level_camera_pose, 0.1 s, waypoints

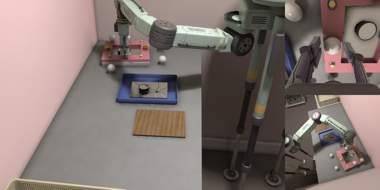R -99 775 1526, 0 100 0, 1 0 100, 51. Base. Camera 860, -1 57 82, 100 2 0
R475694631500600500501500600051 B500500500

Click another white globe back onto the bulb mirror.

R475690631500600500501500600051 B500499500
